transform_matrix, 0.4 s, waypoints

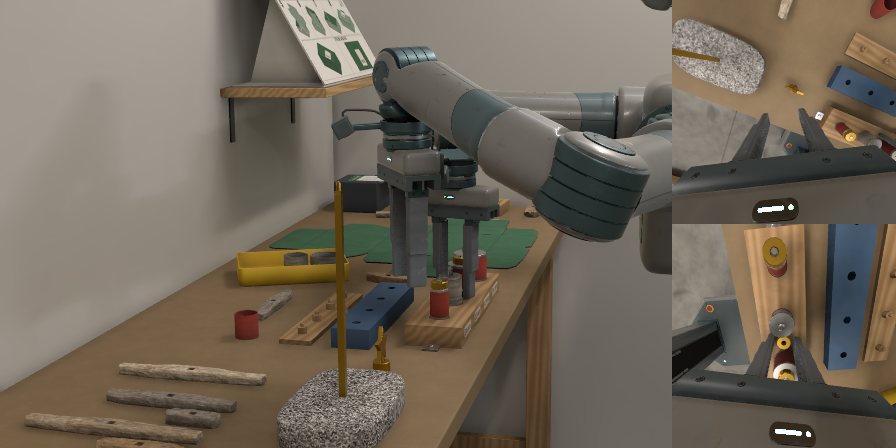R 406 164 845, 0 0 -100, 98 -22 0, 35. L 405 462 943, 0 0 -100, 53 -85 0, 55. Base. Camera 47 1859 1290, 31 -93 -19, -95 -31 -2
right matrix: 0.217 0.976 0.003 0.406 0.976 -0.217 -0.002 0.164 -0.001 0.003 -1.000 0.845; gripper: 0.035
left matrix: 0.851 0.526 -0.004 0.405 0.526 -0.851 -0.001 0.462 -0.003 -0.001 -1.000 0.943; gripper: 0.055
base: 0.000 0.000 0.000

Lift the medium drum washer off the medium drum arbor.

right matrix: 0.217 0.976 0.003 0.406 0.976 -0.217 -0.001 0.167 -0.001 0.003 -1.000 0.903; gripper: 0.038
left matrix: 0.851 0.526 -0.003 0.405 0.526 -0.851 -0.001 0.462 -0.004 -0.001 -1.000 0.943
